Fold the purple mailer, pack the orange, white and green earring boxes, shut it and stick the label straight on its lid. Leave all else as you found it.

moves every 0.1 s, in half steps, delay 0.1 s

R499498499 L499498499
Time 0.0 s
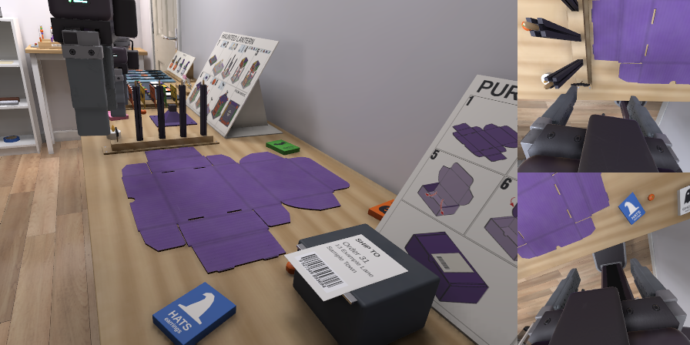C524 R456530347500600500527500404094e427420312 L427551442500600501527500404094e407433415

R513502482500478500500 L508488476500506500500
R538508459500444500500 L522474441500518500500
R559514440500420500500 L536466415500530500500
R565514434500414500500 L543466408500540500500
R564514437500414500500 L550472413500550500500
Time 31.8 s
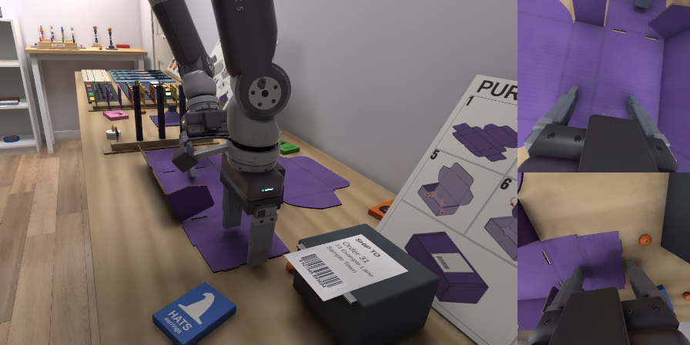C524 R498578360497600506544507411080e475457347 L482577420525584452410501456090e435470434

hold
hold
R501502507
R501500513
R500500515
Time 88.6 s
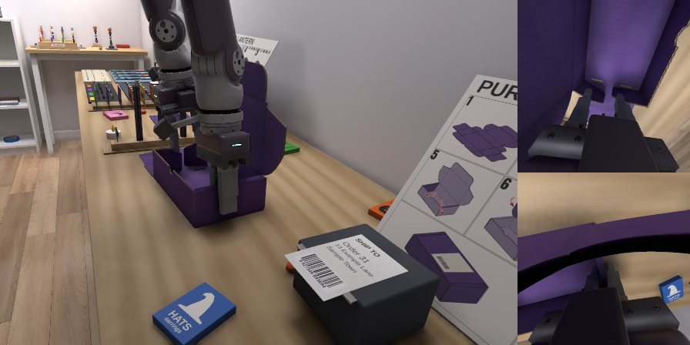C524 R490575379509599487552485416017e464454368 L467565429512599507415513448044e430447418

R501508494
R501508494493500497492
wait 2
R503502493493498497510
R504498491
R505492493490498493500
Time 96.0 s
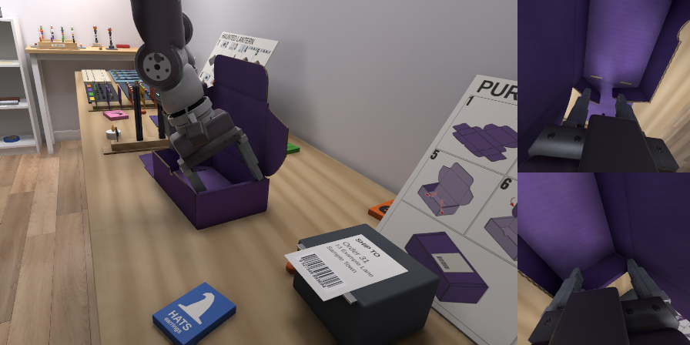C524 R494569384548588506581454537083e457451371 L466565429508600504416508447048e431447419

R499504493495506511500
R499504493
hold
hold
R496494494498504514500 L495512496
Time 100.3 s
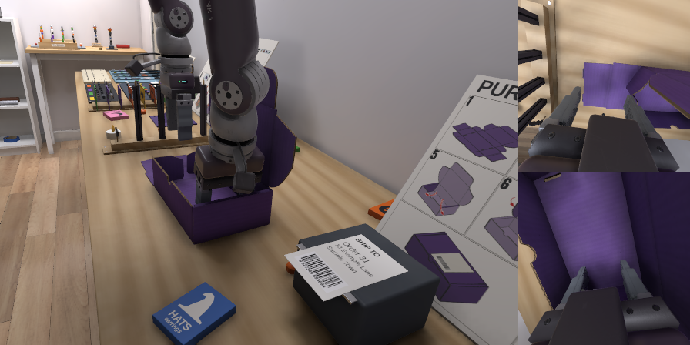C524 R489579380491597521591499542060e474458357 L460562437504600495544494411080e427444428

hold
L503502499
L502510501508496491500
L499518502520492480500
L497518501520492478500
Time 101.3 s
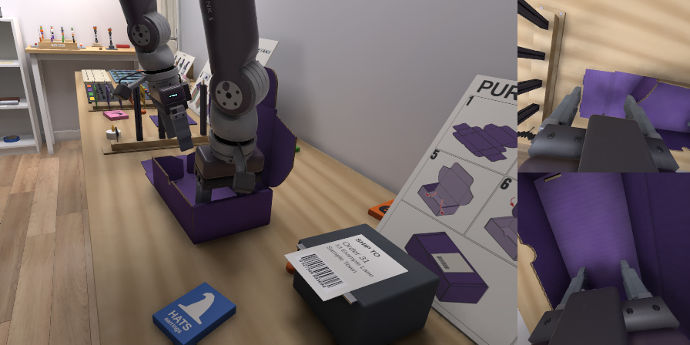C524 R489579380491597521591499542060e474458357 L461566437521597511550499413080e421449421

L532510457
L528500451
L522500455
L515500472
hold
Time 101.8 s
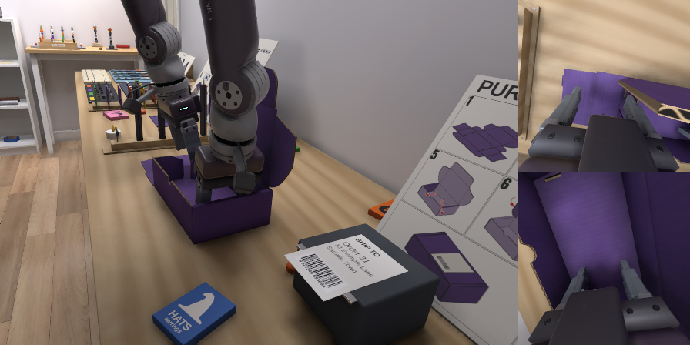C524 R489579380491597521591499542060e474458357 L468570428521597513550500414080e423454415

L490500517
L474500545
L468502547497500503500
L473502532492500508500
L476504520491500511500
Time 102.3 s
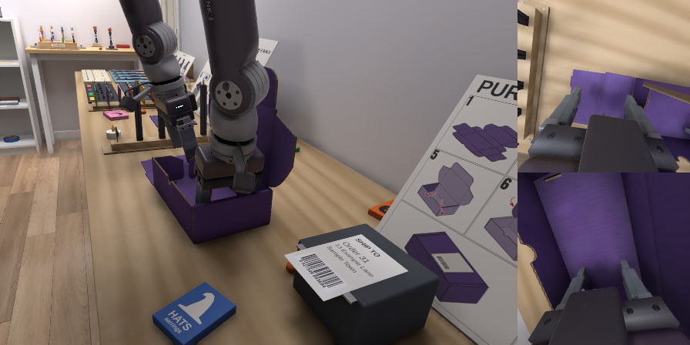C524 R489579380491597521591499542060e474458357 L464570434521597511550499413080e423453419

L477504518490500513500
L474506515489500515500
L472506503483500519500
L478504495481502518500
L490500493489502510500
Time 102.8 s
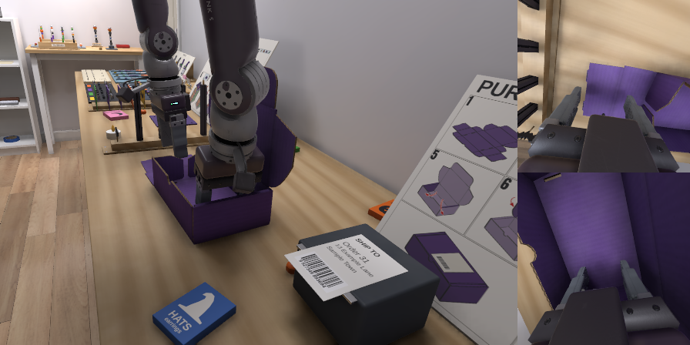C524 R489579380491597521591499542060e474458357 L457572438510599502551497414080e431450430

hold
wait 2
L503500497
hold
hold
L502498496501500503500
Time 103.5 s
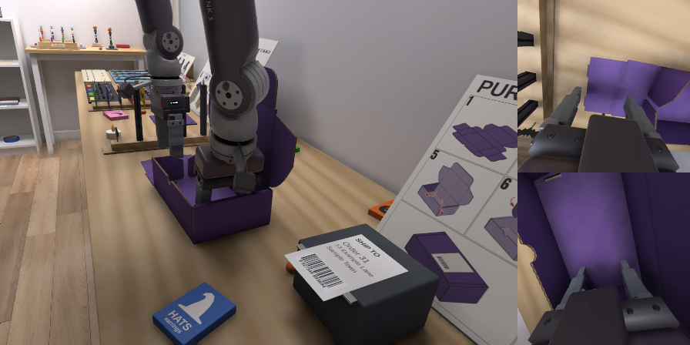C524 R489579380491597521591499542060e474458357 L455573438504600495550493414080e431451431

L504500495
L504516495
L502532495
L502534495
L502526496
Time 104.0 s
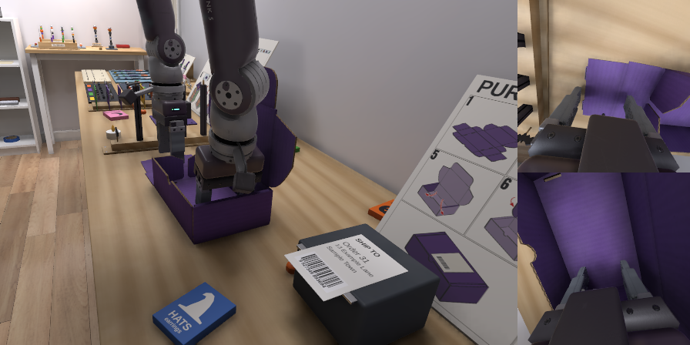C524 R489579380491597521591499542060e474458357 L455577437503600495550494414080e432454431

L503512497500500500500
hold
hold
L504500491
L505498485
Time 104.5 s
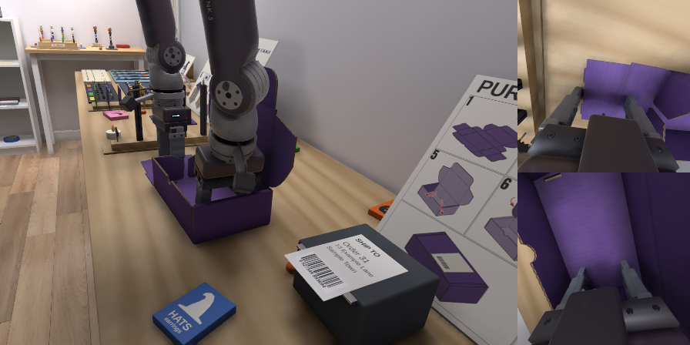C524 R489579380491597521591499542060e474458357 L455579437503600495550495414081e434456431

L505498485
L506498487
L507494490
L506490492
L506482492
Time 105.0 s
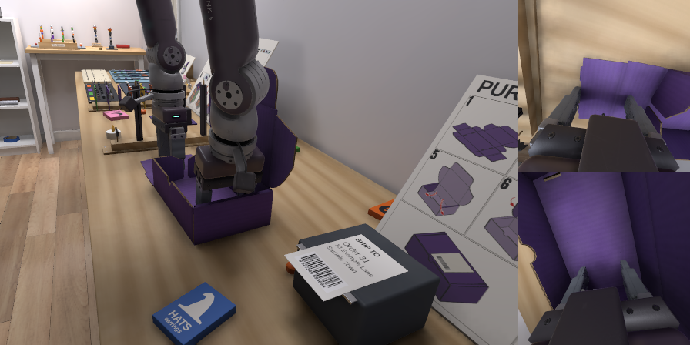C524 R489579380491597521590499543060e474458356 L456579435503600495550495414082e434456430

L507478490
L510470487
L511470485
L503496499
L494526513
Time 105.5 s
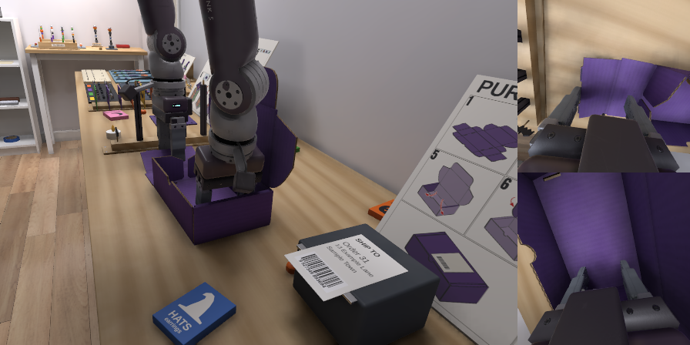C524 R489579380491597521590499543060e474458356 L456573434502600496550495414082e433451428

L494534513
L498524504
L505510493
L508500486
L508488486
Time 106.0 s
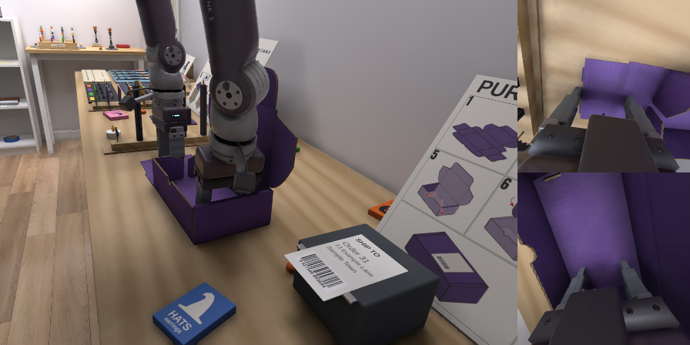C524 R489579380491597521590499543060e474458356 L456579436503600495550494414080e433456431

L507480488
L509472484
L512466479
L516466474
L517468471
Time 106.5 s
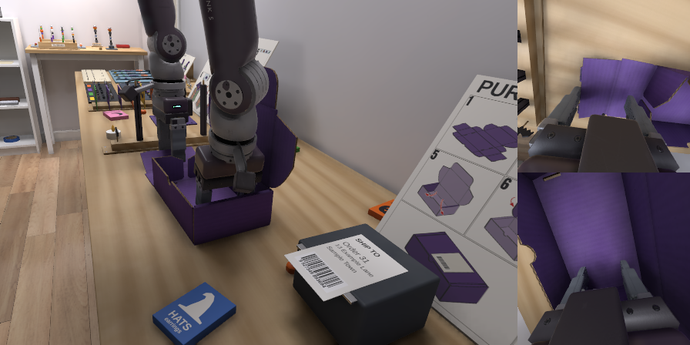C524 R489579379491598520590499543060e474458356 L457572434502600496550495414083e433451428

L517476472495500498500
L515482476491500496488
L512494479485500494500
L511504481480500491478
L509520484476500490500
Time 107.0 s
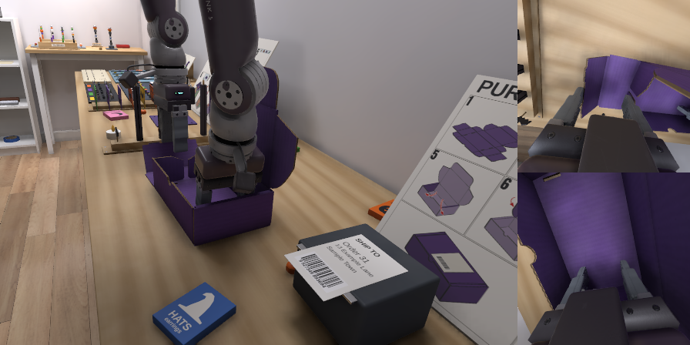C524 R489579379492598520591499542060e474458356 L459566430505600492551491414061e431446425

R496524500 L509540484474500489481
L508556486473502488500
R505504498500500500500 L507506499500500500513
hold
L507506499496500498500
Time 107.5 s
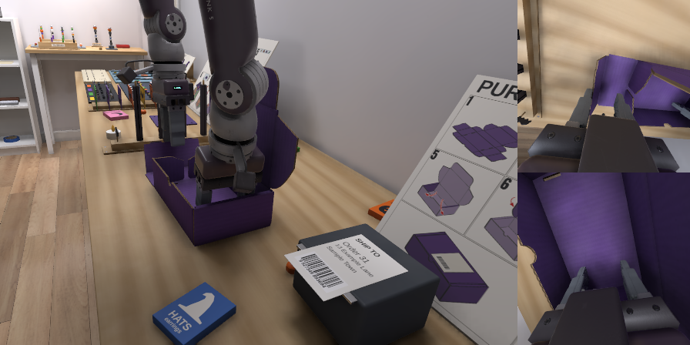C524 R490579379492598520591499542060e474458357 L459565430507599490550488414054e429445427

R503504499
hold
R500510500502500501500 L496496505498500499526
R500522500 L491494516
R500528500 L484492526
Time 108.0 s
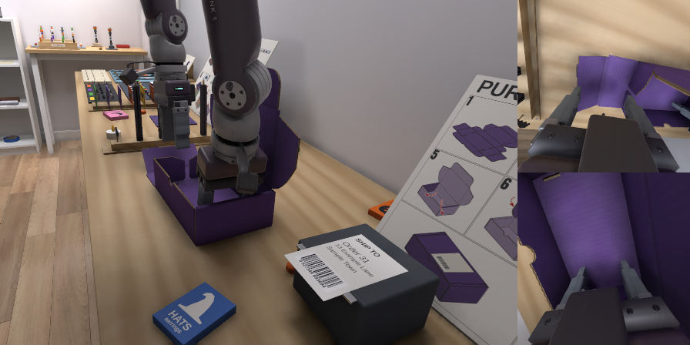C524 R490579379491597521591499542060e474457356 L459565431508599488550486415080e429445428

L481492533
R499530502 L486494531
L495498517
hold
L503500499
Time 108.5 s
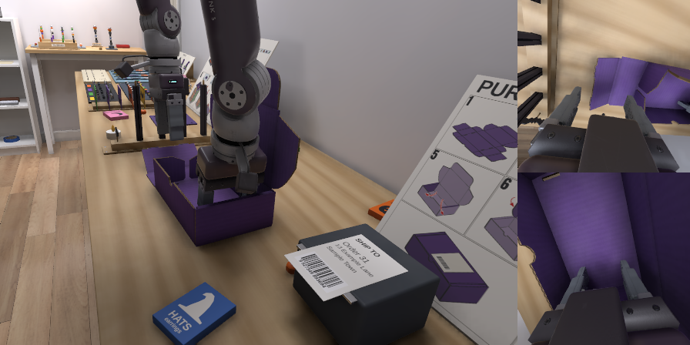C524 R490579379491598520591499542060e475458356 L455563437508599488550485415080e426444432

hold
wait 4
L504502502
R499528502 L503502503
hold
hold
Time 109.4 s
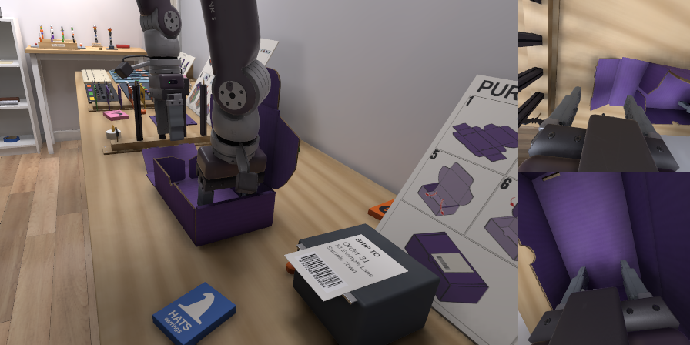C524 R490579379491598520591499542060e474458356 L455563437508599488550486415080e426444432

hold
L506536496508500506500
L507570494516502509500
L508574492512502507500
L507554494
L503538497
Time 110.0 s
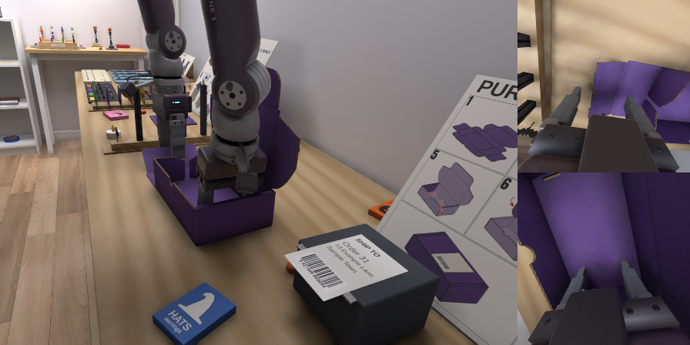C524 R490579379491598520591499542060e474458356 L456574437503600494550494414080e432452431

L502526501
L500514500
hold
hold
L502504490
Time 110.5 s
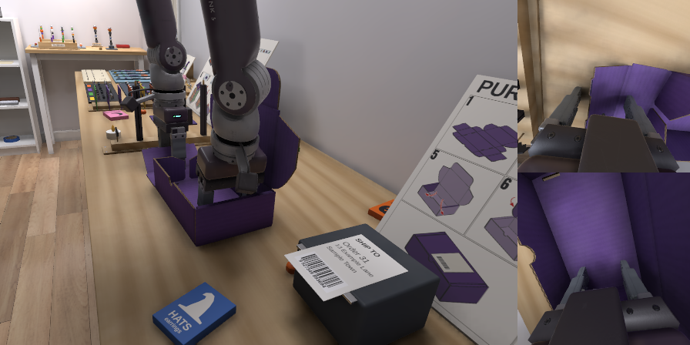C524 R490579379491598520591499542060e474458356 L456579436503600496550495414080e434457431

L504502482
L504502480497498501500
L506500485
L506498492
L506492496
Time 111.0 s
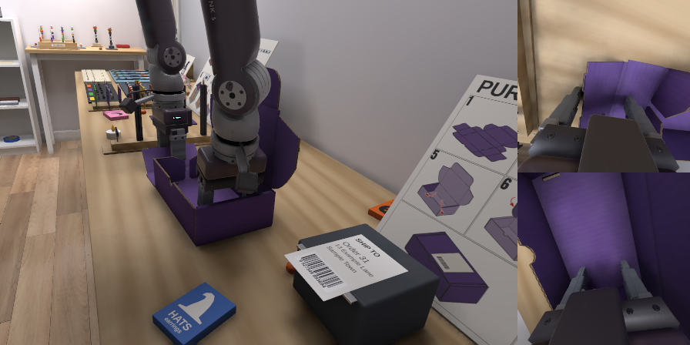C524 R490579379492598520591499542060e474458356 L456579434503600496551495414081e435457429

L505484498
L503478497
L505472493
L508474492
L499500506
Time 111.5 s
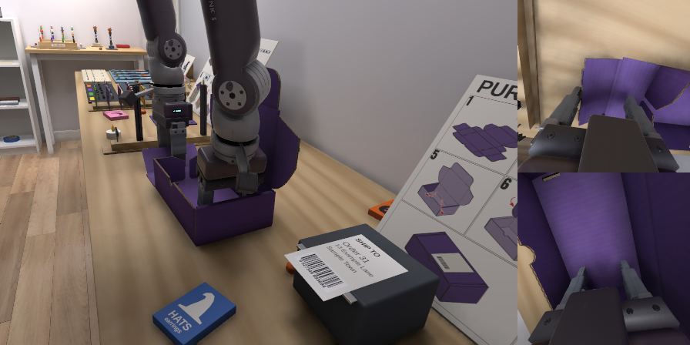C524 R490579379491598520591499542060e474458356 L457575433503600495551494414080e433453428

L491528520
L492534518
L498526505
L507512494
L509502489
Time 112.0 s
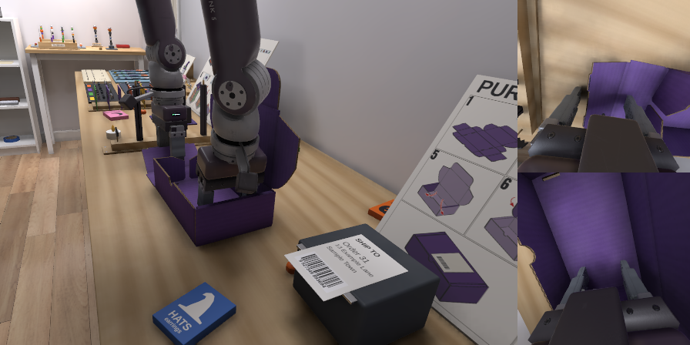C524 R490579379491598520591499542060e474458356 L456578435503600494551494414080e434456430

L509490489
L507482490
L508474491
L510468487
L512468483
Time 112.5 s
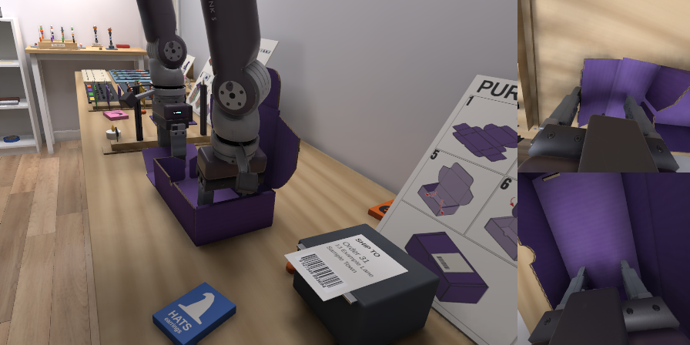C524 R490579379491598520591499542060e474458356 L457576432503600495551494414080e434453428

L513470481
L514476484498500499500
L513482486495500498490
L507490488489500495500
L507500490484500493485
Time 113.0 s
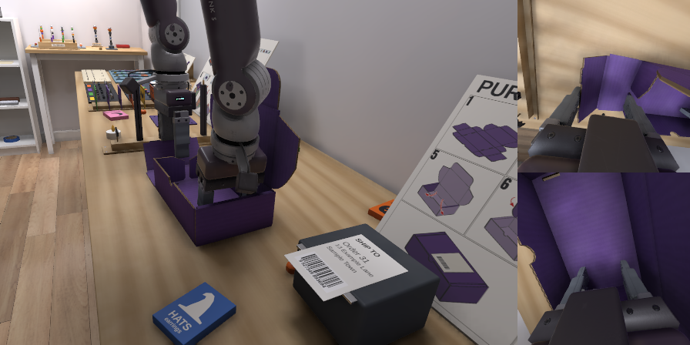C524 R490579379491598520591499542060e474458356 L460568428504600493551492414071e432448424

L505512493481500489500
L505524498481500489484
L504530500481500489500
L504532500483500490500
L504526500490500493490
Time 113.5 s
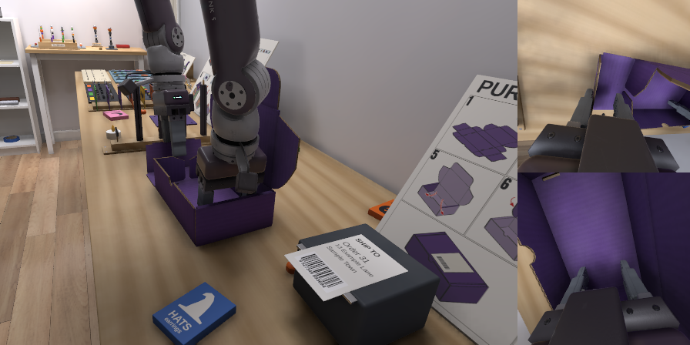C524 R490579379492598520591499542060e475458356 L460571427513597478549475417040e429452430

hold
L503502497498500499500
hold
L504494495
L505484493
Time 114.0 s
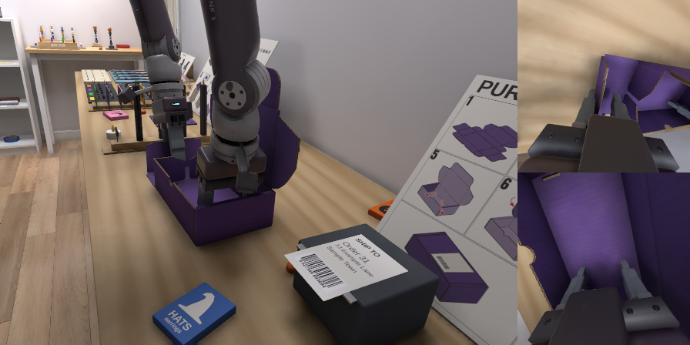C524 R490579379492598520591499542060e474458356 L460574428516595474548469418031e428456432

L507470488501500503500
L512458483505500504500
L518452475510500507500
L523452467516500507500
L528458456521500511500
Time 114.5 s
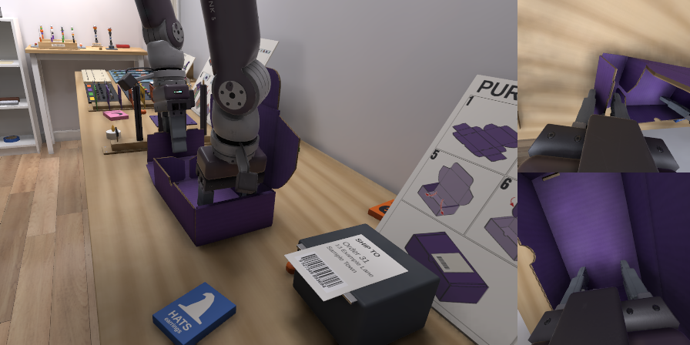C524 R490579379492598520591499542060e474458356 L462566425513596477549473417030e428448428

L534466447523500512500
L538476444525500513500
L538486444524500510500
L526478466515500506500
L506454501500502500500
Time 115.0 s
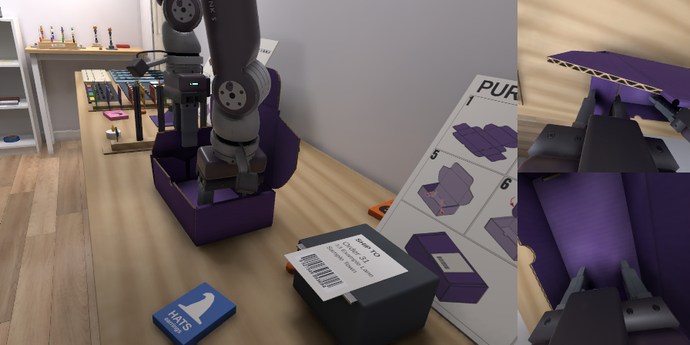C524 R490579379491598520591499542060e474458356 L469558412501600497551496414031e433442411

L485436535490500493500
L471436557484500491500
L457452568485500494470
L443474571491500496500
L447492555496500498500
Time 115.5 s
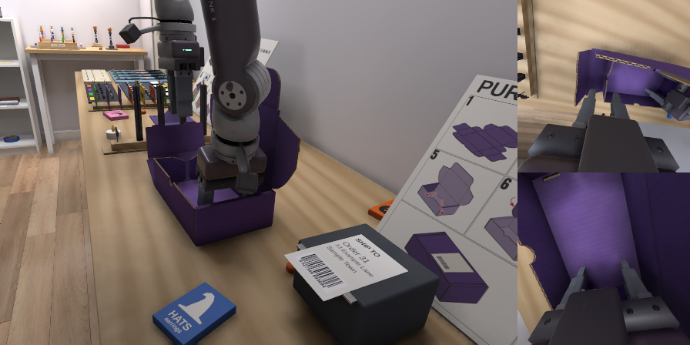C524 R490579379491598520591499542060e475458356 L465545418505599491551490414030e423431418

L473500527
hold
hold
hold
L502500501
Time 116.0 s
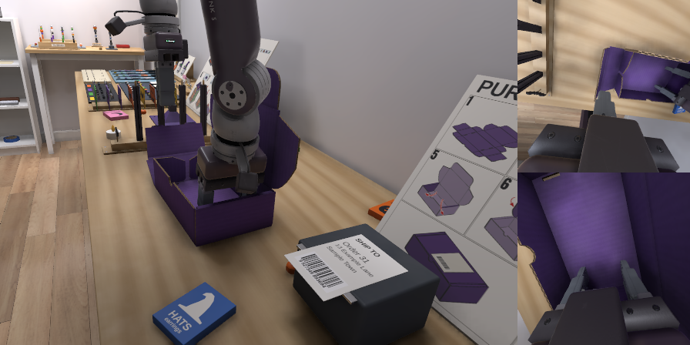C524 R490579379491598520591499542060e474458356 L457543427507599488550486415000e419428422

hold
hold
hold
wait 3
L490512528493500497500
L478526554485500494500
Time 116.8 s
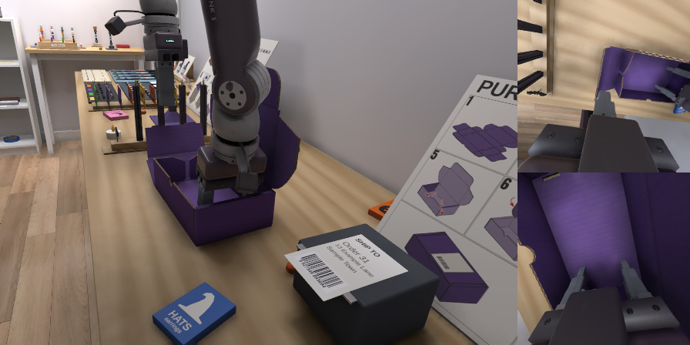C524 R490579379491598520591499542060e474458356 L456543428507599489550487415000e418428422

L482546545488500493500
L495560517493500495500
L502566496493500497500
L504558491489500495520
L507536488484500491500
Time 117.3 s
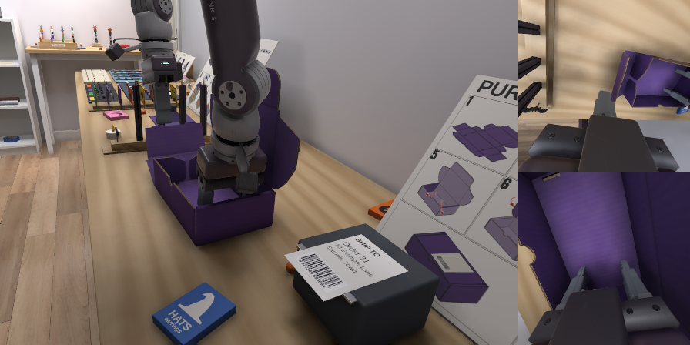C524 R490579379491598520591499542060e474458356 L453557435512597478549475417003e420437433

L509512484477500488532
L514500478472500483500
L518502473469498482521e495528531
L522506466467498481500e504536530
L527512459467500481504
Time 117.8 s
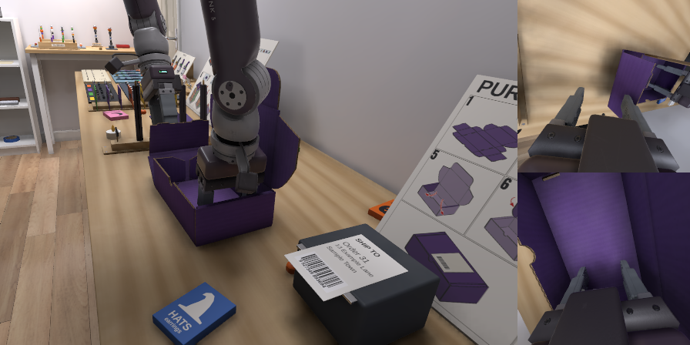C524 R490579379492598520591499542060e475458356 L456560430525587457544450425070e420446439

L528516456472500485500
L527518453481500489492
L525516454490500493500
L522512460496500498495
L521506461
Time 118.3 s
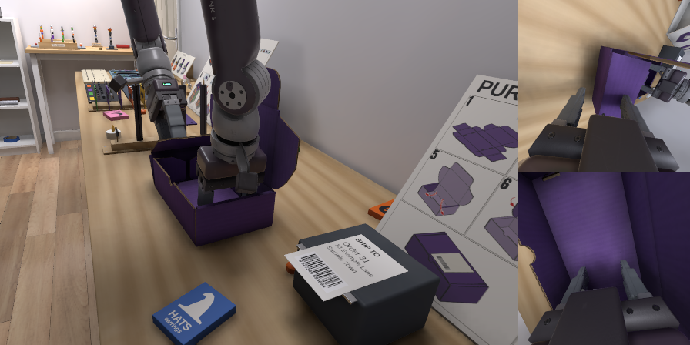C524 R490579379492598520591499542060e474458356 L462563420534575443538433436066e423456441

L520504465501500503497
L519504467505500504500
L517508470512500507494
L514512478523502512500
L509518484533502519491
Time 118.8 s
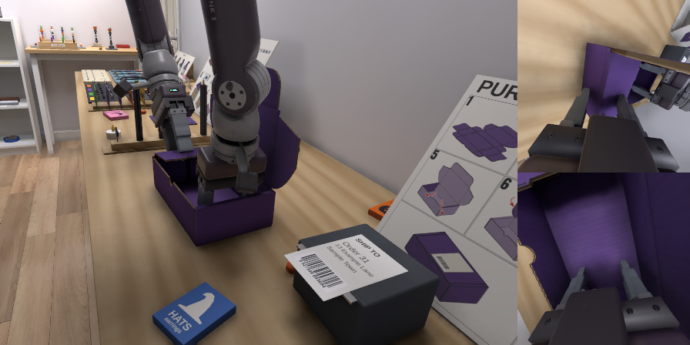C524 R490579379491598520591499542060e474458356 L467565410532579447540438433052e427456433

L504520495542502523500
L502522501543500526490
L499520506543500526489
L502518505542500523490
L502516505539500520491
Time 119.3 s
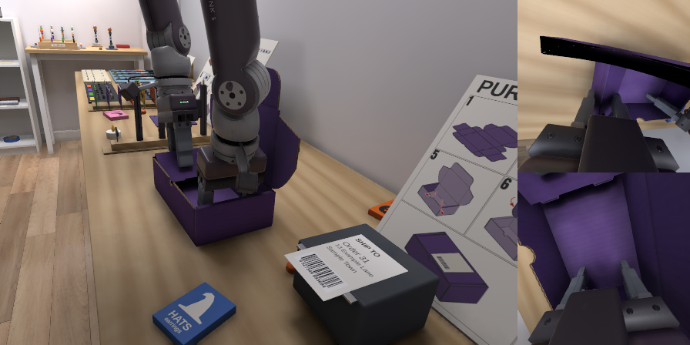C524 R490579379492598520591499542060e474458356 L467569411511597479550476416026e434450419

L503514503534502517493
L500522509528500515500
L500536511523500512490
R499528502501500503500 L500540511517500510490
L498540510517500510500
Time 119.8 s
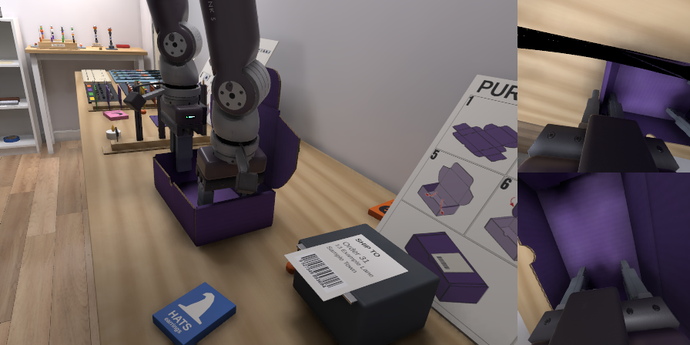C524 R490579379492598520591499542060e475458356 L466571412497600505550506414018e440451409

L498540510517500512500
R507504503499500502500 L507504503499500502500
L508504501495500498500
hold
hold
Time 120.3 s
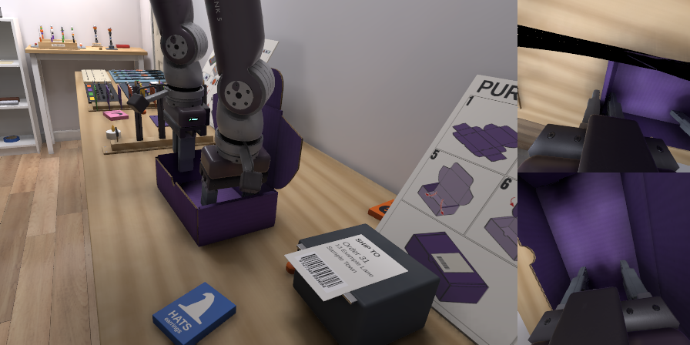C524 R491579379491598520591500542059e474458356 L467571413496600509550510414017e440451407

hold
hold
hold
hold
hold
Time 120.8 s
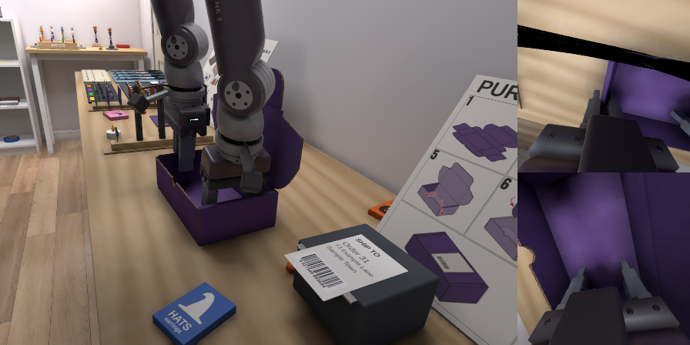C524 R491579379491598520591500542060e475458356 L467571413496599509550510414016e440451407

hold
hold
hold
hold
hold
